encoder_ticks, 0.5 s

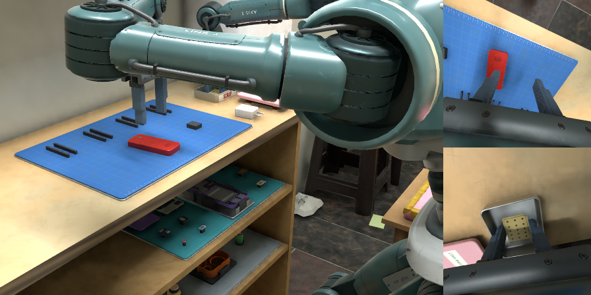R joints 89 25 -104 42 -85 81 -71, 627 -301 17, 0 -10 -100, 100 -4 0, 40. L joints 96 29 -93 90 95 -90 69, 490 107 109, 0 0 -100, -13 99 0, 59. Torso joints 310. Base. Camera -154 793 458, 52 -75 -41, -82 -57 1
3059,2335,864,2526,1080,2974,1244,40,3141,2376,993,3077,3133,1022,2834,59,310,0,0,2048

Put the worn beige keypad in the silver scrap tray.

3057,2335,864,2526,1080,2972,1244,56,3140,2375,993,3074,3133,1023,2831,59,310,0,0,2048
